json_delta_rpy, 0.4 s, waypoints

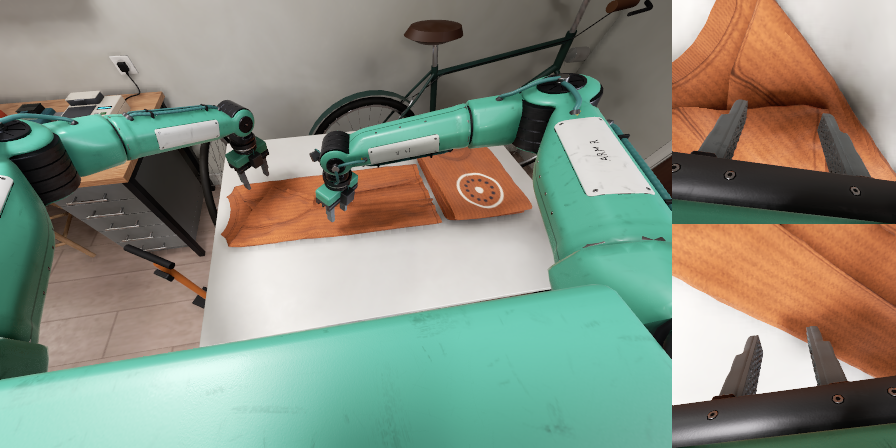R 534 -77 95, -1 0 -100, 63 -77 0, 42. L 711 157 86, 0 1 -100, 68 -73 -1, 66. Base. Head -9 56. Camera 127 -11 650, 55 -8 -83, -15 -99 0

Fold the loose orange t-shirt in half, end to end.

{"right": {"position": {"x": 0.1, "y": 94.7, "z": 1.9}, "rotation": {"roll": -0.2, "pitch": -0.3, "yaw": -13.2}, "grip": 0.42}, "left": {"position": {"x": 13.1, "y": 28.8, "z": 5.4}, "rotation": {"roll": -0.1, "pitch": 0.2, "yaw": -12.3}, "grip": 0.55}, "base": {"forward": 0.0, "left": -0.1, "turn_left": 0.0}}
